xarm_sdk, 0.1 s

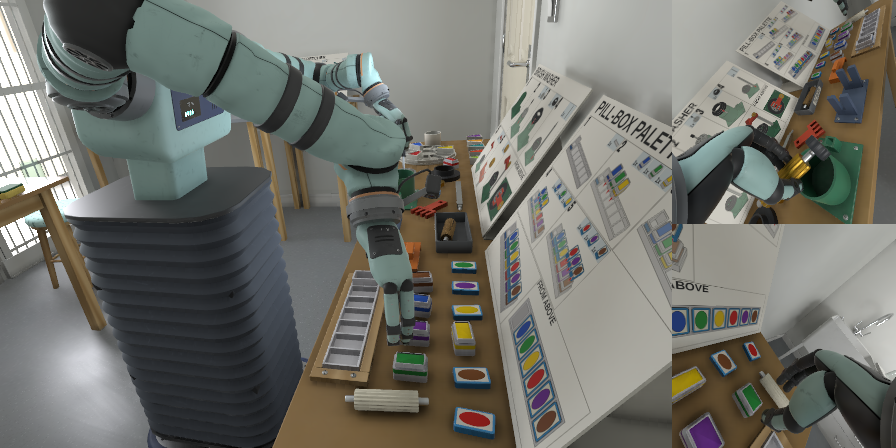R 530 -386 78, 0 1 -100, 25 -97 -1, 33, tips 13 16 105, 18 62 106, 4 62 106. L 459 204 122, 0 -1 -100, -87 50 0, 18, tips 13 -24 104, 18 -54 106, 4 -55 105. Base. Camera 586 -771 386, -26 87 -42, 97 24 -11
right.set_servo_cartesian([529.9, -386.0, 78.3, -179.6, 0.1, 14.5])
right.set_gripper_position(350)
right.move_thumb(12.5, 16.4, 104.7)
right.move_index(17.9, 62.2, 105.5)
right.move_middle(3.6, 62.3, 105.6)
left.set_servo_cartesian([458.5, 203.8, 122.2, -179.8, -0.2, -119.8])
left.set_gripper_position(185)
left.move_thumb(12.6, -24.0, 104.5)
left.move_index(18.1, -53.6, 105.6)
left.move_middle(4.0, -54.7, 104.6)
base.move(0.0, 0.0, 0.0)

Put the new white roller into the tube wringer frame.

right.set_servo_cartesian([522.5, -428.7, 74.8, -180.0, -0.1, 8.3])
right.set_gripper_position(352)
right.move_thumb(12.8, 16.7, 104.5)
right.move_index(17.8, 61.7, 105.5)
right.move_middle(3.4, 61.6, 105.4)
left.set_servo_cartesian([458.6, 203.5, 122.7, -179.8, -0.3, -119.8])
left.set_gripper_position(24)
left.move_thumb(13.6, -36.5, 100.3)
left.move_index(17.5, -43.3, 102.4)
left.move_middle(3.2, -50.8, 103.6)
base.move(0.0, 0.1, 0.0)
